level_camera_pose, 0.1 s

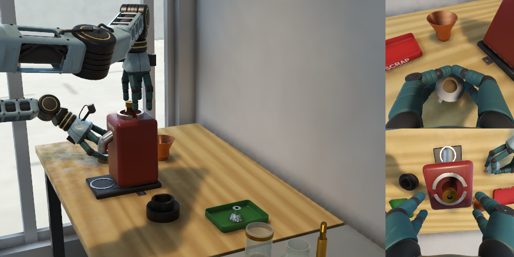R -146 400 1389, 0 100 0, -34 0 94, 86, tips 18 -51 131, 19 52 131, -19 52 132, -19 -51 131. L -256 604 1553, 81 58 -3, -3 0 -100, 0, tips 19 9 125, 19 -3 122, -19 -32 131, -19 33 131. Base. Camera 642, 0 33 95, 100 -1 0
R464600597500600500466500594086t500500500i500500500m500500500r500500500 L436651638581558497497500400000t500500500i500500500m500500500r500500500 B500500500

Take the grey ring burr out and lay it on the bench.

R464600597500600500466500594065t500512500i500489500m500490500r500511500 L436650638581558498497500400036t500526506i500470509r500499500
